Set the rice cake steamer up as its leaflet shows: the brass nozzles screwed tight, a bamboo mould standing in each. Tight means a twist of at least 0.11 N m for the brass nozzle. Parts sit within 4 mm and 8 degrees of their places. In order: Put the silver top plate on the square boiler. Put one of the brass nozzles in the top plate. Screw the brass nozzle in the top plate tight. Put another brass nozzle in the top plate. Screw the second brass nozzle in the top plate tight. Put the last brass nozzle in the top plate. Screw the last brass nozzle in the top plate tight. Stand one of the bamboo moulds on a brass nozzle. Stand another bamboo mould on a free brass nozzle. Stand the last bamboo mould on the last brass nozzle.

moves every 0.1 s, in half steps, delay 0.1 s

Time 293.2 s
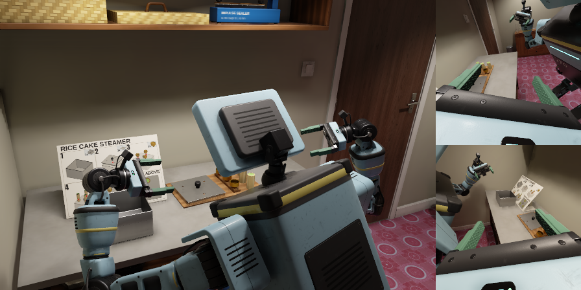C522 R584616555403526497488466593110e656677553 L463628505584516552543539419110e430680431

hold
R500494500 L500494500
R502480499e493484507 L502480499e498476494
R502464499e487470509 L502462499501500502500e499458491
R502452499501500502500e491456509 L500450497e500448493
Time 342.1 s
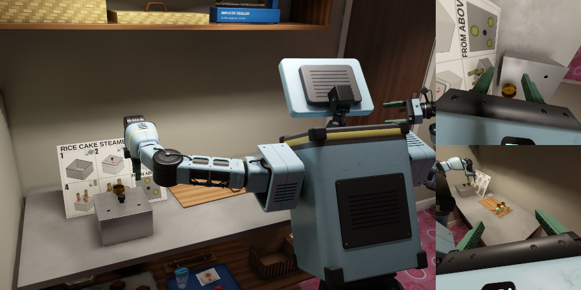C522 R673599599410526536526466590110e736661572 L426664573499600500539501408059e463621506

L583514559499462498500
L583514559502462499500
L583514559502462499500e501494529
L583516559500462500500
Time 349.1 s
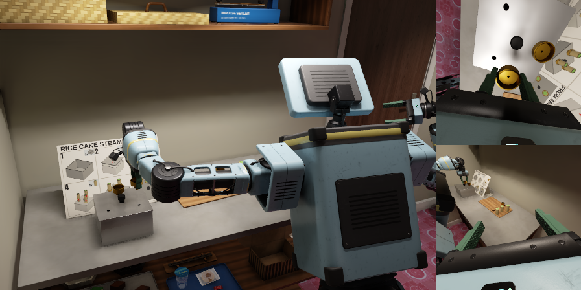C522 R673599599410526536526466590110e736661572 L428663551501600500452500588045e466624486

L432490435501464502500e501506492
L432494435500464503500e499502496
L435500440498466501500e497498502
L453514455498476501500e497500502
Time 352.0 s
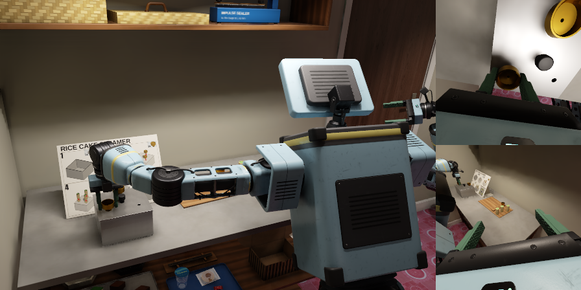C522 R673599599410526536526466590110e736661572 L405675530500600500596500529045e467625483

L501502502499610498500
L501502502498610497500e498504504
L501502502498610497500
L501502502499608496500
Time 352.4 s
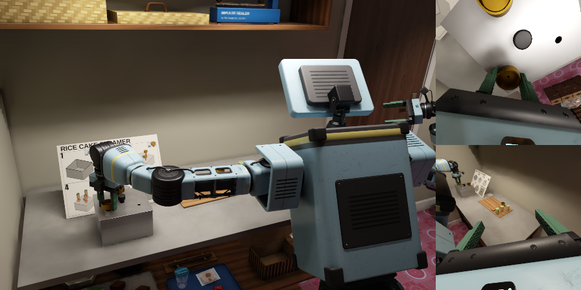C522 R673599599410526536526466590110e736661572 L405675530500600500586500449045e467625483

L501502502499610496500
L501502502498608497500
L501502502498608497500
L501502502498608497500
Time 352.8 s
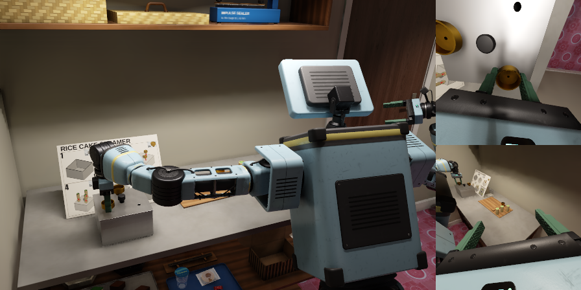C522 R673599599410526536526466590110e737661572 L405675530500600500531500405045e467625483

Re499500498 L500502500499600498500e498506504
L500502500499562498500
L501502502499524498500
hold
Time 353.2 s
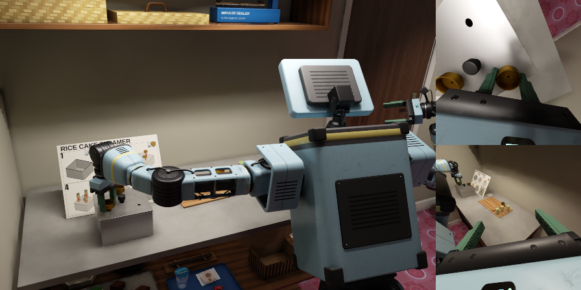C522 R673599599410526536526466590110e736661572 L405675530500600500456500410045e467625483

hold
L500502500497496500510
L500502500497486500500
L500502500500450500500
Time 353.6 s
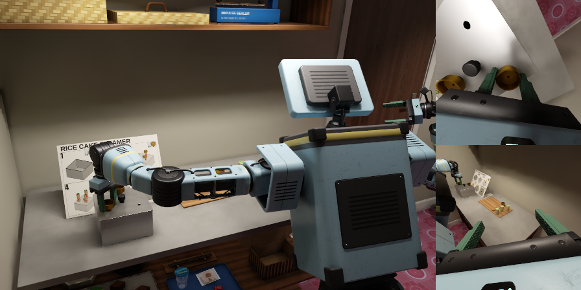C522 R673599599410526536526466590110e736661572 L405675530500600500454500411054e466625483

L500500500501412502500
L500500500500396503500
L500500500498392501500
L500500500500392500500
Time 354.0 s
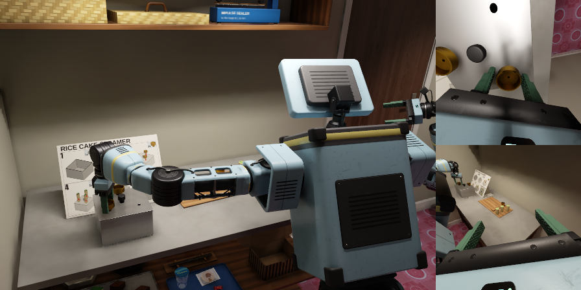C522 R673599599410526536526466590110e736661572 L405676530500600499509499400055e466625483

L500500500501394502500
L500498500500394503500
Re498500501 L500500500500394503500e500506500
L500500500500392503500
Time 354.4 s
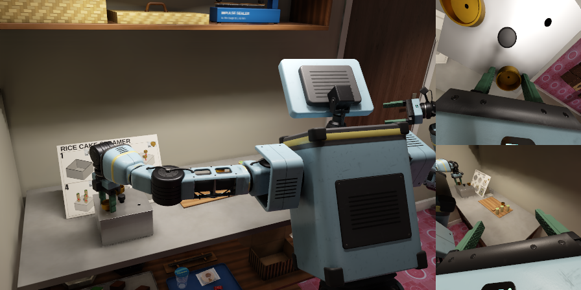C522 R673599599410526536526466590110e736661572 L405676530500600499578499438055e466625483

L500500500501392502500
L502502499501392502500
L500500500500394503500
L500498500498394501500
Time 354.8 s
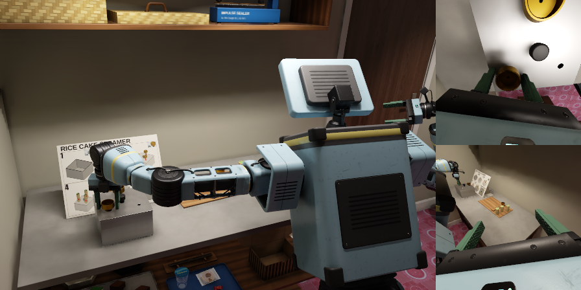C522 R673599599410526536526466590110e736661572 L406676530500600499599500516055e466625483

L500500500500394500500
L500500500501392502500
L500500500500392503500
L500500500500394503500
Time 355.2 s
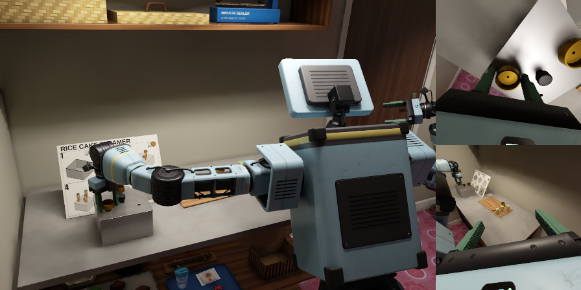C522 R673599599410526536526466590110e736661572 L406676530500600499556501583055e466625483

Re500498500 L500500500500394503500e500506503
L500500500500392500500
L498500501501394502500
L500502500498394501500
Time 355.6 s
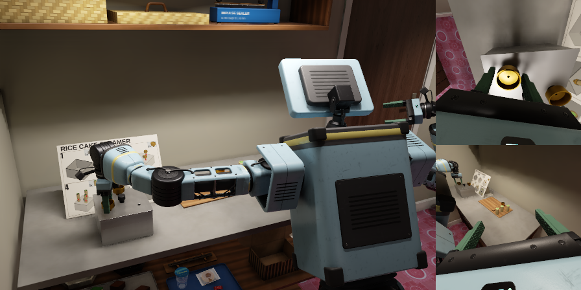C522 R673599599410526536526466590110e736661572 L405675530500600499478501598055e466625483

L500500500498394501500
L500500500500392503500
L500500500500392503500
L500498500501394502500
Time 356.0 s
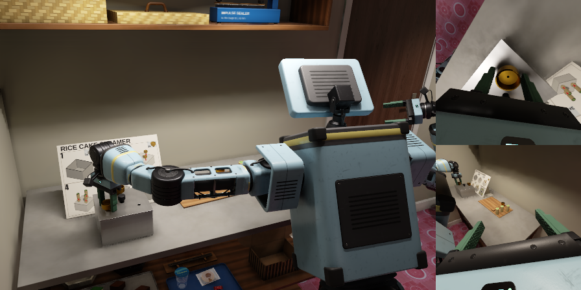C522 R673599599410526536526466590110e736661572 L405676530500600499414501551055e466625483

L500500500501394502500
L500500500500392500500e500506500
L500500500500400500492
L500500500498442501500
